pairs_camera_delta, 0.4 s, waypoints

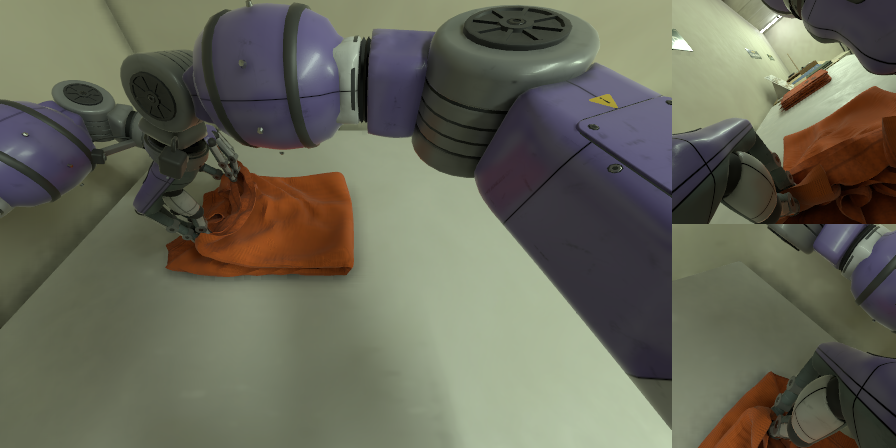R -233 15 379, 17 64 75, -98 19 6, 0, tips 15 37 125, 22 52 126, 3 53 125, -13 47 122. L -227 -104 479, 39 55 74, -90 39 19, 0, tips 15 -36 125, 21 -50 126, 8 -50 125, -12 -47 122. Base. Head 0 49. Camera 1165, 0 -66 -75

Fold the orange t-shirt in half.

R: position x=-2 y=+2 z=+2 rotation rx=+0.1 ry=+0.2 rz=-0.2 thumb thumb_x=+6 thumb_y=+43 thumb_z=-25 index index_x=-4 index_y=-27 index_z=-14 middle middle_x=+2 middle_y=-13 middle_z=-7 ring ring_x=+0 ring_y=+1 ring_z=+0 | L: position x=-1 y=+3 z=+2 rotation rx=-0.2 ry=+0.0 rz=+0.0 thumb thumb_x=+5 thumb_y=-41 thumb_z=-22 index index_x=-4 index_y=+26 index_z=-14 middle middle_x=-3 middle_y=+12 middle_z=-7 ring ring_x=+0 ring_y=+0 ring_z=+0 | base forward=+0 left=+0 turn_left=+0.0 | head pan=+0.0 tilt=-0.1
